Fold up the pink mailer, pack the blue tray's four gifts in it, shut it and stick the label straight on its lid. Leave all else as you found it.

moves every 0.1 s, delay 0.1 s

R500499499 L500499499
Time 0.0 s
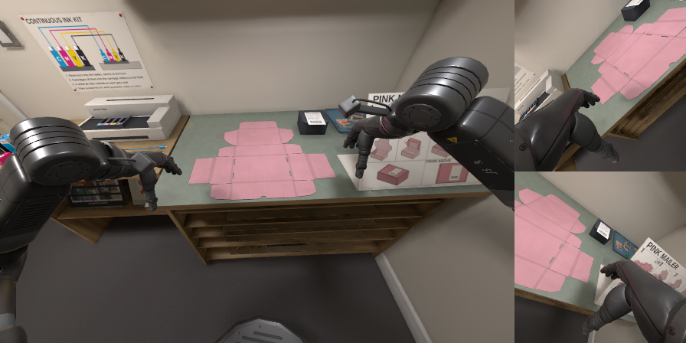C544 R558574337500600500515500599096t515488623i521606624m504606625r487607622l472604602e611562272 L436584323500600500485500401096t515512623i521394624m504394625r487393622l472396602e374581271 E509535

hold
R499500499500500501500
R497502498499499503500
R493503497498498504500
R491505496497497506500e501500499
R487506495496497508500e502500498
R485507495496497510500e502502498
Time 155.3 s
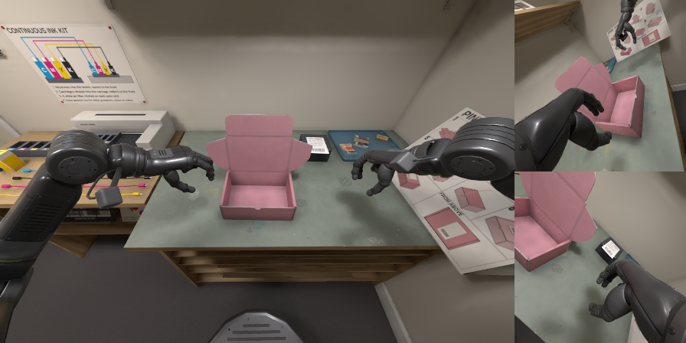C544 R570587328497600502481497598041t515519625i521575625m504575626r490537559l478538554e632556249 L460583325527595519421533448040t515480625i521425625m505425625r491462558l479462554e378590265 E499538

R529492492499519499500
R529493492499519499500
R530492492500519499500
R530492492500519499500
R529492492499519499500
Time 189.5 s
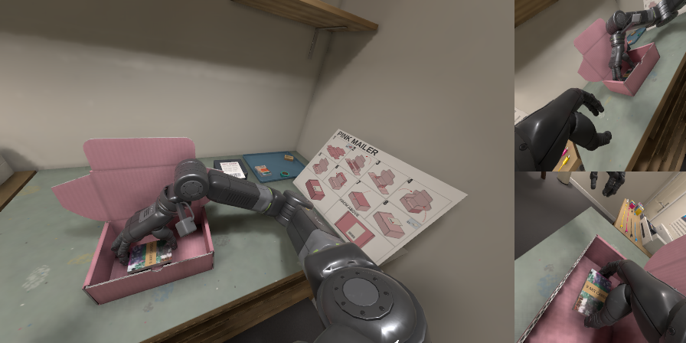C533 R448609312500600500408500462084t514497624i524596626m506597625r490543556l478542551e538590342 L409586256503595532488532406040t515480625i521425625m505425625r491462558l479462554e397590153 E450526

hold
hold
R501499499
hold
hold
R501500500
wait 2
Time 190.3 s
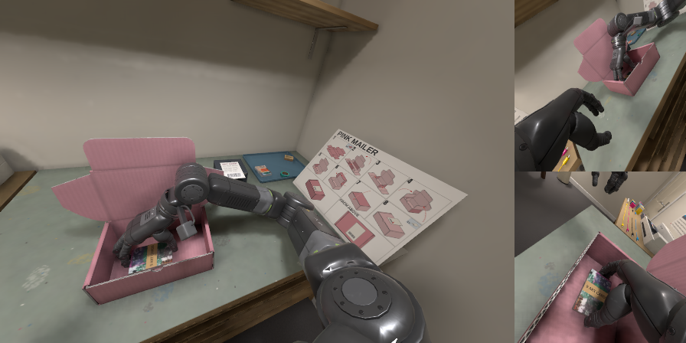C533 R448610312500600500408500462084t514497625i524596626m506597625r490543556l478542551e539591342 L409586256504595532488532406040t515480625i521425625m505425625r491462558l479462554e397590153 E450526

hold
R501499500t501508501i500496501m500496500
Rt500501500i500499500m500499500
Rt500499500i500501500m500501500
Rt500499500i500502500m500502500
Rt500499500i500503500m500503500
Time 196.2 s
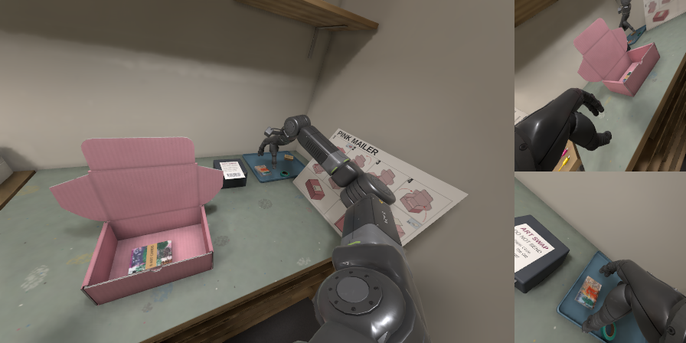C533 R523594421499600499453500588096t515489623i524604624m506604625r490540566l478539559e580565337 L409585256503595532488532406040t515480625i521425625m505425625r491462558l479462554e396590153 E450526

R499501506501501499500
hold
hold
hold
hold
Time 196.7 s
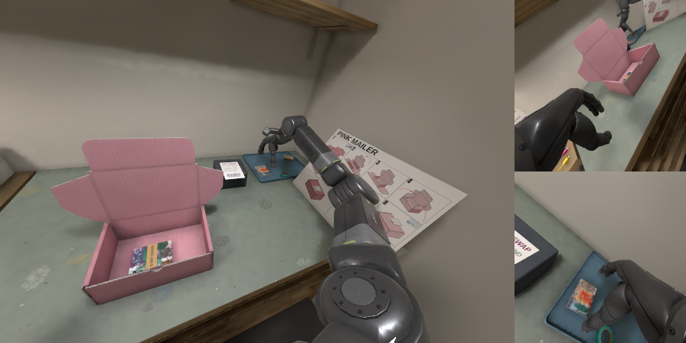C533 R523595425500600500454500589096t515489623i524604624m506604625r490540566l478539559e573569340 L409586256503595532488532406040t515480625i521425625m505425625r491462558l479462554e396590153 E450526

R498498499
R498497499
hold
R499498498
hold
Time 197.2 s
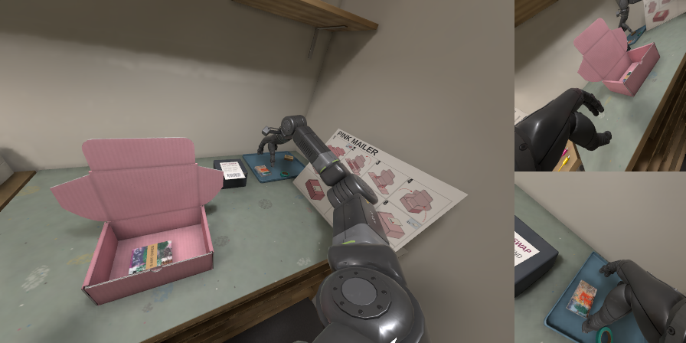C533 R522595425500600500454500589096t515489623i524604624m506604625r490540566l478539559e573569340 L409586256503595532488532406040t515480625i521425625m505425625r491462558l479462554e396590153 E450526

hold
R501515499t500501501i500499501m500499500
R501530500499499500500
R500530500
R499521499
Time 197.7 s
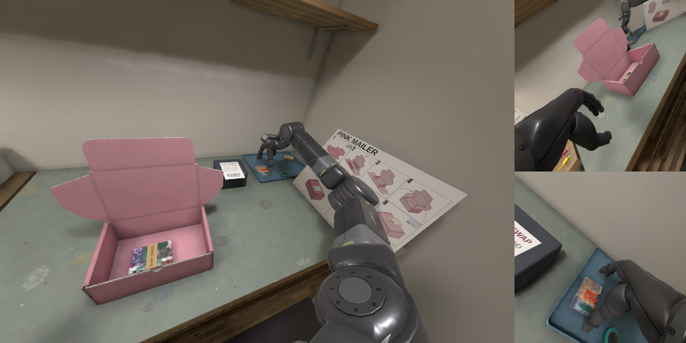C533 R522603425500600499453501588096t515490624i524603625m506604625r490540566l478539559e574570339 L409586256503595532488532406040t515480625i521425625m505425625r491462558l479462554e396590153 E450526

R500517498
R501515498
R500509498
R500502499
hold
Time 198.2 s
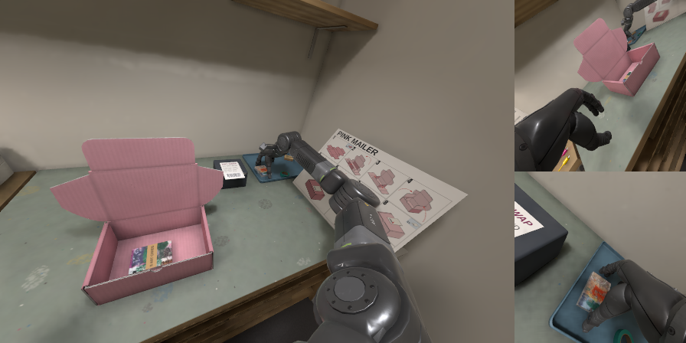C533 R522611425500600500453500588096t515491624i524603625m506603625r490540566l478539559e575572338 L409586256503595532488532406040t515480625i521425625m505425625r491462558l479462554e396590153 E450526

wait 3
Rt500506501i500496500m500495500
hold
Ri500496500m500494501
Rt500502500i500496500m500494500
Ri500495500
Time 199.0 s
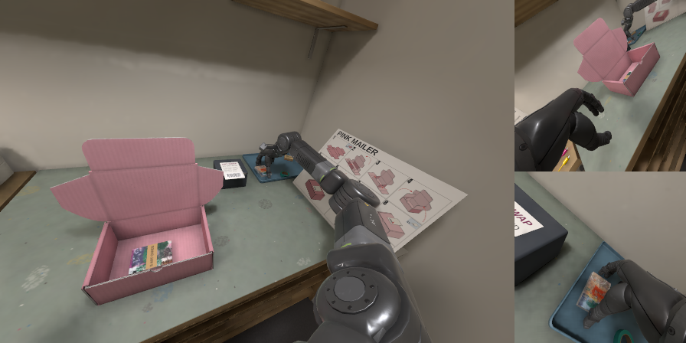C533 R522611425500600500453500588088t515496625i524598625m506600625r490540566l478539559e575572338 L409586256503595532488532406040t515480625i521425625m505425625r491462558l479462554e396590153 E450526

Rt500498499m500495500
Rt500494499i500496500m500494501
Ri500496500
Ri500496500m500495501
Ri500496500m500495500
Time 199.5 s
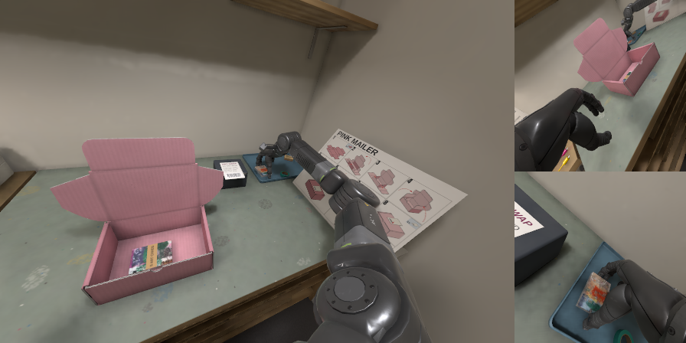C533 R522610425500600500453500588085t515492624i524591626m506594625r490540566l478539559e575572338 L409586256503595532488532406040t515480625i521425625m505425625r491462558l479462554e396590153 E450526

Ri500496500m500495500
Ri500496500
Ri500496500m500495500
Ri500496500m500495500
Ri500495500m500495500
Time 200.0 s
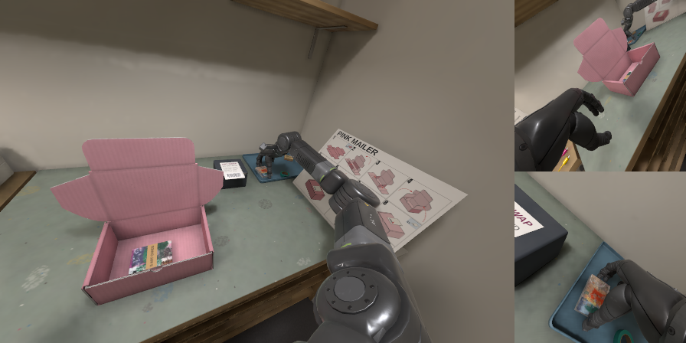C533 R522610425500600500453500588080t515492624i524585626m506589625r490540566l478539559e575572338 L409586256503595532488532406040t515480625i521425625m505425625r491462558l479462554e396590153 E450526

Ri500495500m500495500
Ri500495500m500495500
Ri500500499m500495500
Ri500501500m500495500
Rm500495500
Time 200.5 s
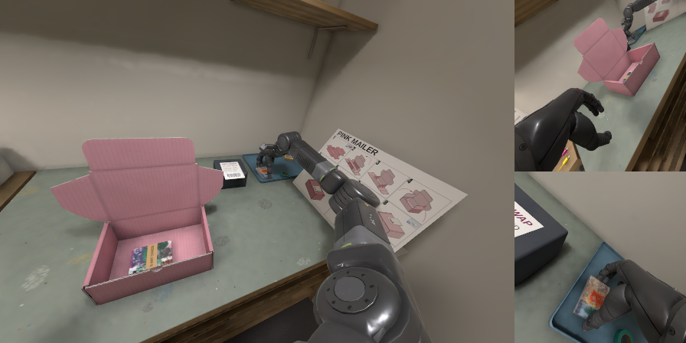C533 R522611425500600500453500588076t515491624i524581625m506583625r490540566l478539559e575572338 L409586256503595532488532406040t515480625i521425625m505425625r491462558l479462554e396590153 E450526

Rm500495500
Rt500505501i500498500m500499500
Rt500511503i499495500m500498500r500501498l501500499
Rt500517503i499493499m500495499r500500497l501500497
R500496499i499493499m500494499
R500491499m500493498r500500497l501500497
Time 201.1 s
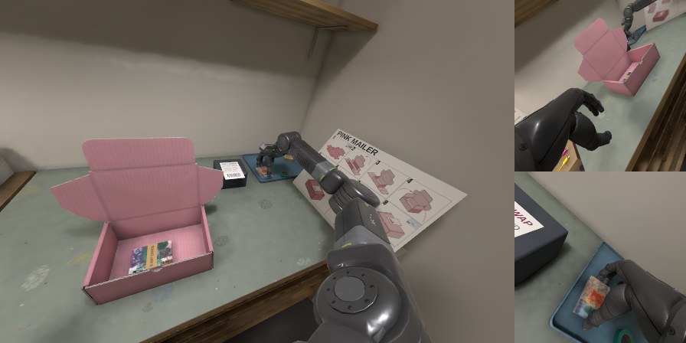C533 R522610425500600499453500588073t515493625i524581626m506581625r490540564l479539558e575572339 L409586256503595532488532406040t515480625i521425625m505425625r491462558l479462554e396590153 E450526

R500480499t499514502r500500497l501500498
R500468499r500500497l500500498
R500469498m500493499r500500497l500500498
R500483499
R500495499r500501497l500501498
